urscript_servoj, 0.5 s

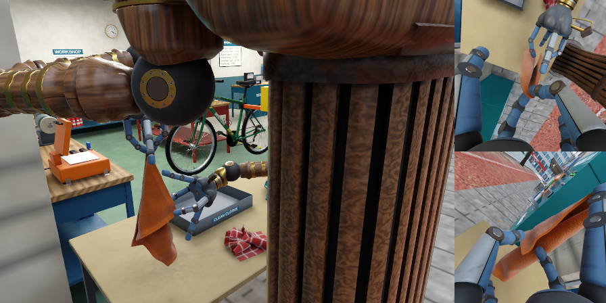R joints 74 45 -113 105 117 -47 6, 526 8 287, 0 97 -24, 100 0 0, 36, tips 0 -28 179, 143 0 160, 0 28 179, -146 0 157. L joints 36 87 -82 120 91 -99 151, 553 65 514, 0 0 -100, -40 -92 0, 0, tips 0 10 175, 116 0 177, 2 -10 173, -116 0 177. Torso joints 574. Base. Camera -329 498 789, 72 -63 -29, -66 -75 -3
servoj([1.2853, 0.7842, -1.9671, 1.8242, 2.0351, -0.8268, 0.1037]) # right
rq_move(208) # right
set_thumb([0.000, -0.028, 0.179]) # right
set_index([0.143, 0.000, 0.160]) # right
set_middle([0.000, 0.028, 0.179]) # right
set_ring([-0.146, 0.000, 0.157]) # right
servoj([0.6223, 1.5221, -1.4277, 2.1021, 1.5959, -1.7196, 2.6391]) # left
rq_move(255) # left
set_thumb([0.000, 0.010, 0.175]) # left
set_index([0.116, 0.000, 0.177]) # left
set_middle([0.002, -0.010, 0.173]) # left
set_ring([-0.116, 0.000, 0.177]) # left
set_torso([0.574])
set_base([0.000, 0.000, 0.0000])

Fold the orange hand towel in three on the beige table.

servoj([1.2793, 0.7806, -1.9684, 1.8276, 2.0268, -0.8162, 0.1110]) # right
set_thumb([0.000, -0.027, 0.179]) # right
set_index([0.147, 0.000, 0.157]) # right
set_ring([-0.146, 0.000, 0.158]) # right
set_thumb([0.000, -0.010, 0.160]) # left
set_middle([0.000, 0.019, 0.151]) # left
